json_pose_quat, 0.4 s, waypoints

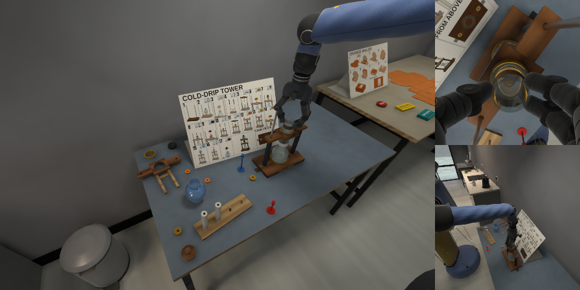R 770 -447 258, -2 0 -100, -67 -74 1, 35, tips 0 -28 176, 15 29 177, -15 30 178. Base. Head -10 43. Camera 138 -22 774, 72 -13 -69, -18 -98 0
{"arm": {"position": [0.770, -0.447, 0.258], "rotation": [0.004, 0.932, -0.362, -0.008], "gripper": 0.035, "thumb": [0.000, -0.028, 0.176], "index": [0.015, 0.029, 0.177], "middle": [-0.015, 0.030, 0.178]}, "base": [0.000, 0.000, 0.000], "head": [-0.178, 0.752]}

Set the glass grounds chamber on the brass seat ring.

{"arm": {"position": [0.770, -0.447, 0.259], "rotation": [0.003, 0.932, -0.362, -0.007], "gripper": 0.039, "thumb": [0.000, -0.031, 0.177], "index": [0.015, 0.032, 0.178], "middle": [-0.015, 0.033, 0.178]}}
